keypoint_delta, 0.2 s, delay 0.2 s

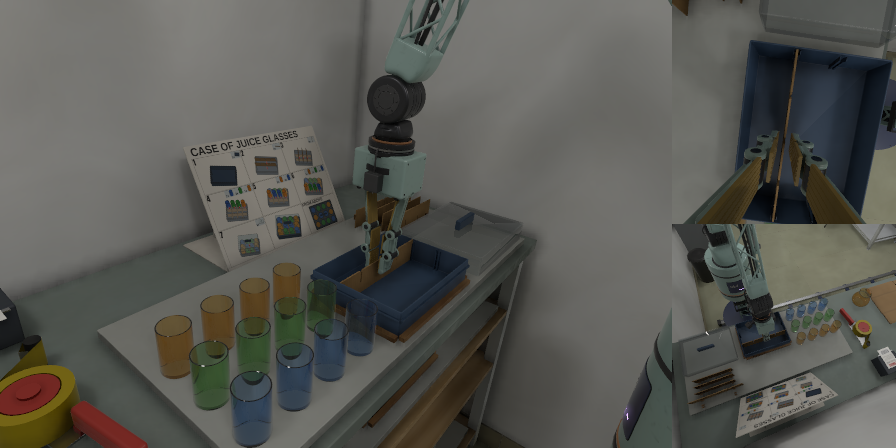R 116 445 828, 0 100 0, 77 0 -64, 20. Camera 1363, 2 40 91, 100 -5 0

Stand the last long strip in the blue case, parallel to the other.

R500492500504500497497500503
